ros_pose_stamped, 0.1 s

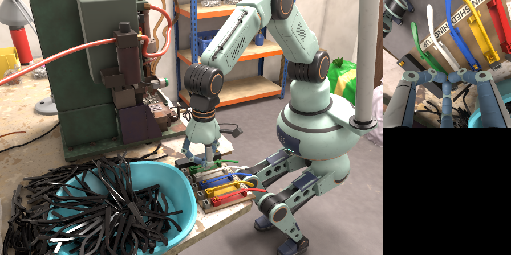R 523 229 41, 1 -2 -100, 92 40 0, 5, tips 0 -10 132, 9 5 132, -9 5 132. Base. Camera 848 926 593, -34 -80 -49, -92 40 -3
pose: {position: {x: 0.5228, y: 0.2293, z: 0.0409}, orientation: {x: 0.550, y: 0.835, z: -0.006, w: 0.009}}
gripper: {position: 0.0052}
thumb: {thumb_x: 0.0000, thumb_y: -0.0103, thumb_z: 0.1323}
index: {index_x: 0.0093, index_y: 0.0054, index_z: 0.1324}
middle: {middle_x: -0.0094, middle_y: 0.0050, middle_z: 0.1324}
base: {forward: 0.0000, left: 0.0000, turn_left: 0.000}

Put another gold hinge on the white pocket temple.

pose: {position: {x: 0.5378, y: 0.2434, z: 0.0412}, orientation: {x: 0.660, y: 0.751, z: -0.004, w: 0.012}}
gripper: {position: 0.0000}
thumb: {thumb_x: 0.0000, thumb_y: -0.0055, thumb_z: 0.1292}
index: {index_x: 0.0024, index_y: 0.0014, index_z: 0.1274}
middle: {middle_x: -0.0024, middle_y: 0.0011, middle_z: 0.1274}
base: {forward: -0.0001, left: 0.0001, turn_left: 0.000}
